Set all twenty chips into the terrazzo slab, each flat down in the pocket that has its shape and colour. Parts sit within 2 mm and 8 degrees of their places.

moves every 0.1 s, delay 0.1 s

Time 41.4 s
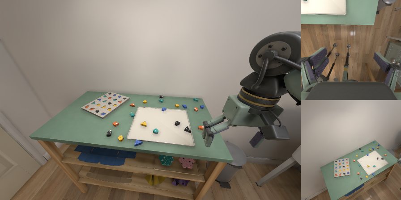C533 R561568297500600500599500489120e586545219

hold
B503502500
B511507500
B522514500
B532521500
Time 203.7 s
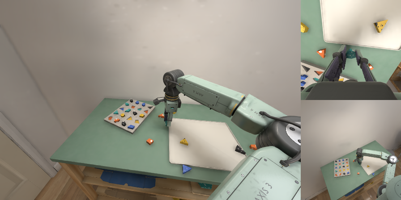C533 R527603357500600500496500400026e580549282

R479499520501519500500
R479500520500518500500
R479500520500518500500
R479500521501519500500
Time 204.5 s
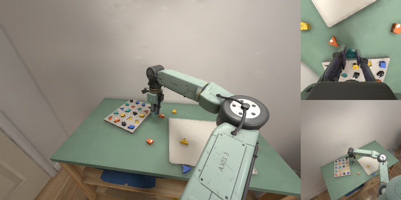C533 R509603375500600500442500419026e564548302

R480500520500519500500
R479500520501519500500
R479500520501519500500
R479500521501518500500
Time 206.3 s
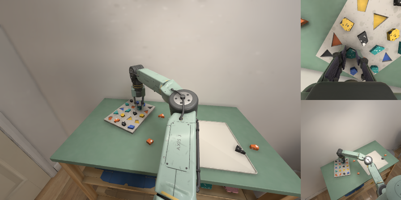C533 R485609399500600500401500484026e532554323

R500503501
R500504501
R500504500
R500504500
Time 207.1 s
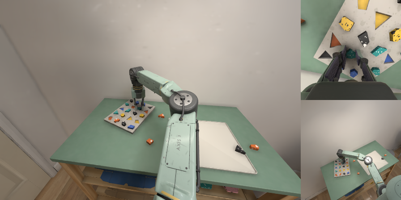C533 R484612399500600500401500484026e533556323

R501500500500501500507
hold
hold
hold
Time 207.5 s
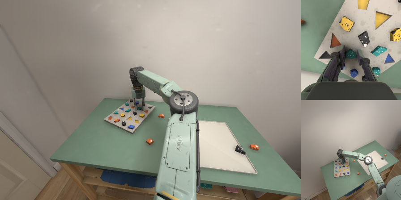C533 R485612399500600500401500485034e533556323

hold
R500494500
R500488500
R503486498500499500500
R509488496500499500516
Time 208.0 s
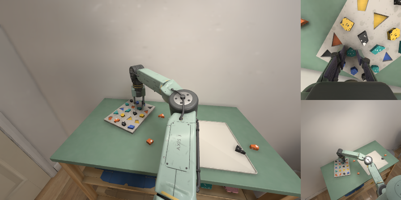C533 R485608399500600500401500485034e532554323

R521492491500498500500
R532494486500497500500
R543497482500497500500
R548499480500496500500
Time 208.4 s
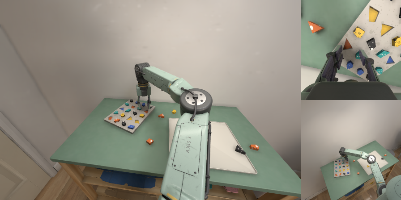C533 R495605395500600500402500482050e540551319

R549502479499496500500
R545505480499497500500
R537508484499497500500
R526510489
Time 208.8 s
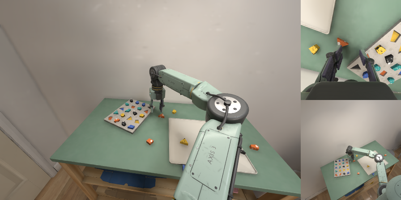C533 R516606386500600501403501477050e558550308

R514509495499499500500
R505506499
R500503500
hold
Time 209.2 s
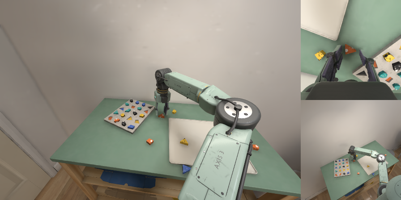C533 R521610384500600500403500475050e563551304

hold
R500500500
R500501500
R500504500
R500508500
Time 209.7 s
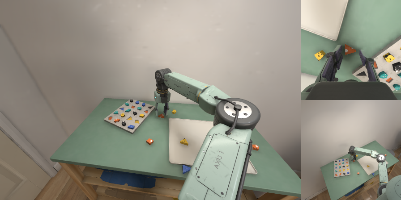C533 R521610384500600500403500475050e563552304

R501510500
R501509500500500500478
R500506500
R500503501
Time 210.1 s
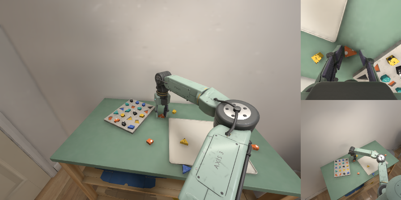C533 R521614384500600500403500475047e564553304

hold
R500500500
hold
hold
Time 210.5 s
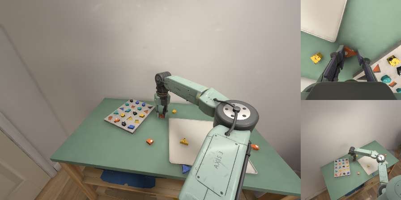C533 R521614384500600500403500475035e564554305

hold
R500500500500500500504
hold
hold
R500491500
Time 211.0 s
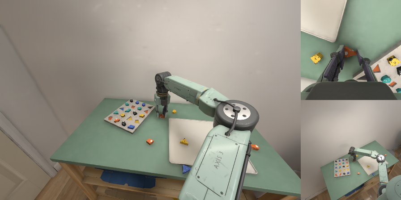C533 R521614384500600500403500475034e564554305

R500481500500499500500
R499476500500498500500
R498478501500496500500
R496485501500491500500
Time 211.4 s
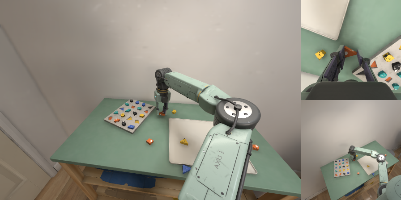C533 R521608384500600500404500474034e563551304

R494491502500486500500
R492495503500482500500
R491499503500481500500
R490501503500481500500
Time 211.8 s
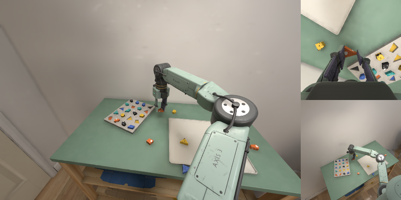C533 R519603385500600500410500455034e561550306

R490501504500481500500
R490500504500481500500
R490500504500481500500
R491500503500481500500
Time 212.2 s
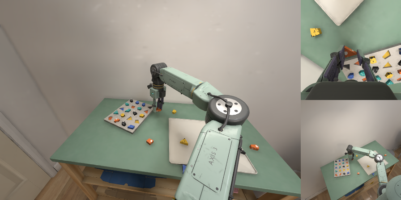C533 R514603387500600500427500432034e558552308

R491500503500481500500
R490500503500481500500
R490500504500481500500
R490500504500481500500
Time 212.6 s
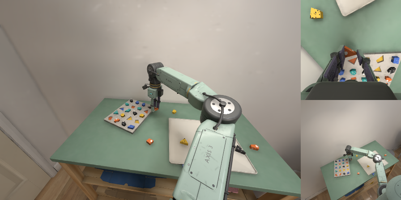C533 R510603388500600500450500413034e555553311

R490500503500481500500
R491500503501481500500
R490500504500481500500
R490500504500481500500
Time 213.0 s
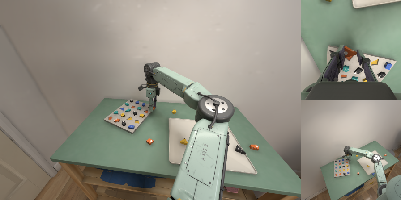C533 R506603390500600500477500403034e553554313

R491500503500481500500
R491500503500481500500
R490500503500481500500
R490503503500481500500
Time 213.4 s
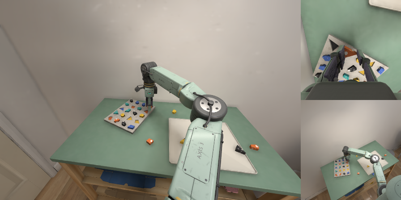C533 R502603391500600500507500400034e549555316

R491506503500481500500
R494510503500485500500
R496512502501490500500
R497511501501494500500
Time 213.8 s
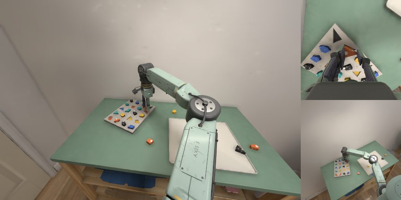C533 R498606392500600500533500406034e547558318

R499507500
R500504500
R500501500
hold
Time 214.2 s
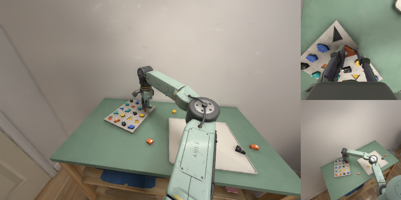C533 R497609393500600500538500408034e547559318

hold
R500500500
R500502500
R500504500
R500505500
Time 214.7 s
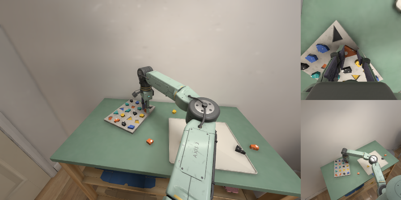C533 R497610393500600500538500407034e547560318

R500504500
R500504500
R500503500
R500502500499500500500
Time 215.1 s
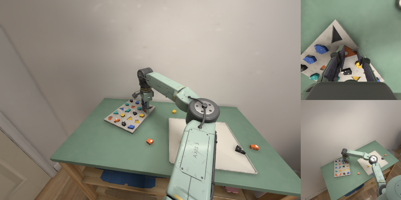C533 R497612393500600501538500407034e548560318

hold
hold
R500500500500500500515
R500500500500500500507
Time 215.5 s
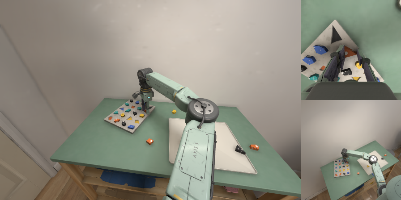C533 R497612393500600500538500407034e547561318

hold
hold
hold
hold
R500494500
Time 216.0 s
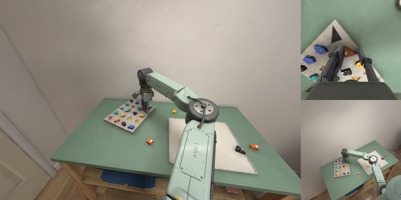C533 R497612393500600500538500407042e547561318

R500488500
R503486500500498500500
R507487500500496500500
R517491501500492500500
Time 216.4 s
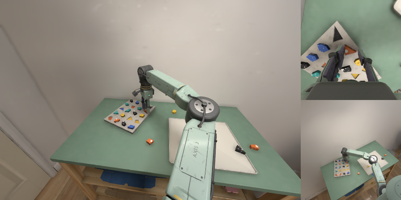C533 R498607393500600500540500408042e547559318

R527494502500488500500
R535498502500486500500
R539500502500485500500
R542500502500484500500
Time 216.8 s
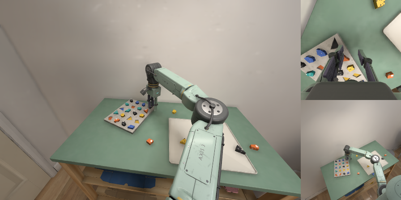C533 R511605393500600500556500417042e551558315

R542500502500484500500
R542500503500484500500
R541500503500484500500
R539502502500484499500
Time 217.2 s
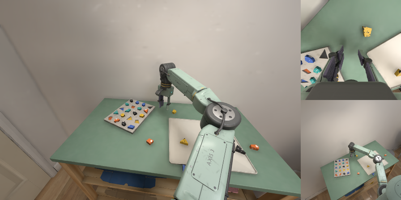C533 R529605395500600500575500433042e558560311

R537505502500485499500
R531508502500487500500
R522510501500490500500
R511509501500495499500
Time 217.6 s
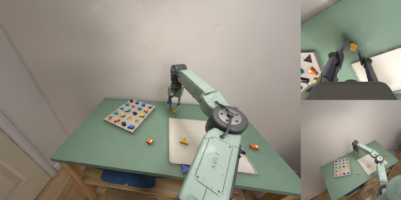C533 R544607395500600500587500451042e562561308

R504505501500498499500
R500503500
hold
R500500500
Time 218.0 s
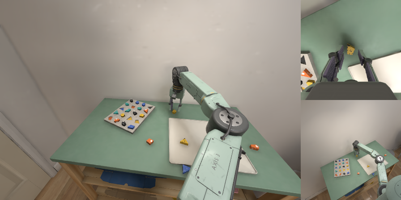C533 R545610395500600500589500454042e563563308

hold
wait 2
R500505500
R500509500500501500500
R500510500
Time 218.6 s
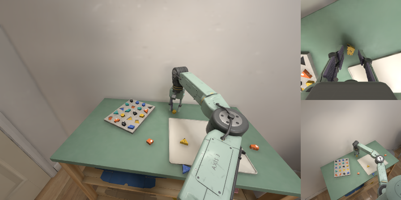C533 R545611395501600500588499453042e563563308

R500509500500500500475
R500506500
R500503500
hold
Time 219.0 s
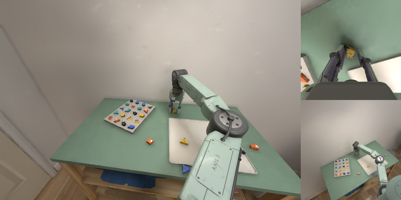C533 R545614395501600500588499453034e564565308

hold
hold
hold
hold
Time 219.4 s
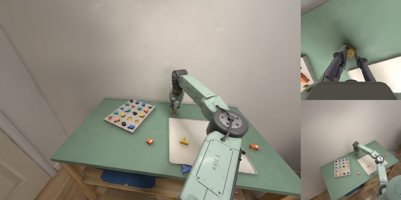C533 R546614395501600500588499453023e564565308

R500490500500500500504
R500481500
R498477499500502500500
R496479498500505500500
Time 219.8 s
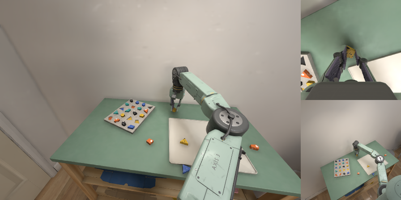C533 R545609395500600500588500453023e563563308

R493484497500509500500
R489491496500513500500
R486496494500517500500
R484498493500518500500
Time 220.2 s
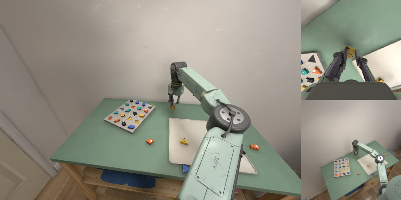C533 R542603394501600500579499439023e562559308

R483500493500519501500
R482500493500519501500
R482500493500518500500
R482500493500518500500
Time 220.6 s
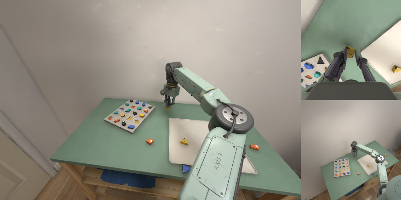C533 R534603391500600500559500419023e563558307

R482501492500519500500
R483500492500519501500
R483500493500519501500
R483500493499519500500
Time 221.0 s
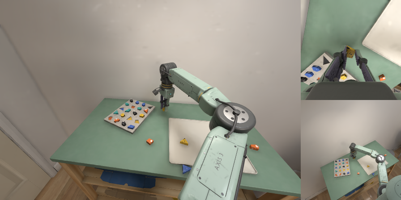C533 R526603387500600500534500406023e563557306

R482500493499519500500
R482499493500519500500
R482500493500518501500
R482500493500519501500
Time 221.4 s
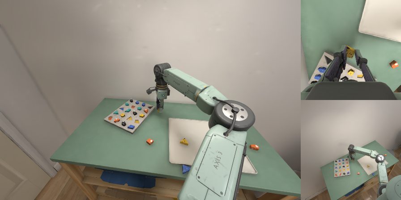C533 R519603384501600500505500400023e562555306

R483500492500519500500
R483500492500519500500
R482500493500518500500
R482500493500519500500
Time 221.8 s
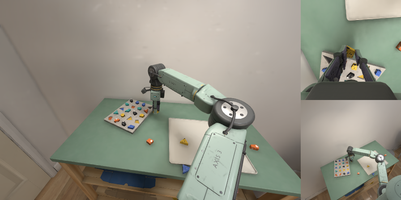C533 R511603381500600500477500403023e561553306

R483500493500519500500
R483500492500519501500
R483500493500518500500
R483500493500518500500
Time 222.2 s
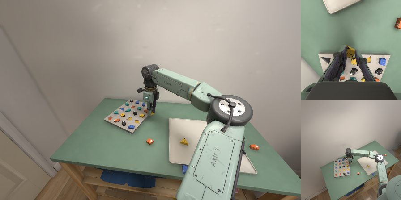C533 R503603378500600500450500413023e559551307

R482500493500519500500
R482499493500519500500
R482499493500519500500e494497503
R482500492500519501500e496506506
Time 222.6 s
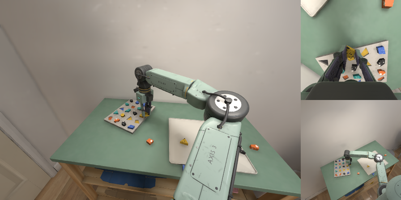C533 R495603375501600500428500431023e556548308

R483501492500519501500e496506506
R483501493500518500500e494500504
R483502493500519500500
R484506494500518500500
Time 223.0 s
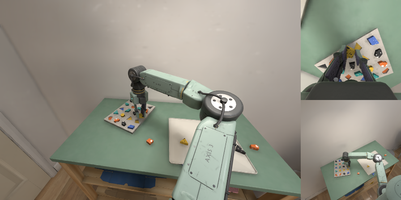C533 R488603371500600500411500454023e554549310

R487510495500515500500
R491512496500511500500
R495511498500506500500
R498508499
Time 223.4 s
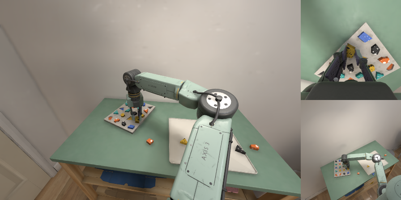C533 R483608369500600500404500473023e552548311

hold
hold
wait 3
R500502500
R500503501
